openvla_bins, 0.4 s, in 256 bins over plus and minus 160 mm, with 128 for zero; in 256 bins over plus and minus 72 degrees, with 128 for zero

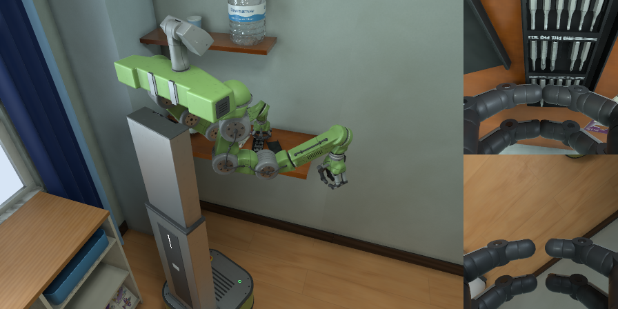R 429 127 1463, 5 79 61, -49 -51 70, 8, tips 18 -12 130, 18 12 130, -18 12 131, -18 -11 131. L 181 -107 2021, 10 54 84, -99 -5 15, 0, tips 18 8 130, 18 -6 131, -18 -6 130, -18 6 130. Base. Camera 2093, -4 -79 -61

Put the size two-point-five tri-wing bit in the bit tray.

128 128 128 128 128 128 15 128 128 128 128 128 128 128 128 128 128 128 128 128 128 128 128 128 128 8 128 133 129 128 122 130 128 122 130 128 134 130 128 128 128
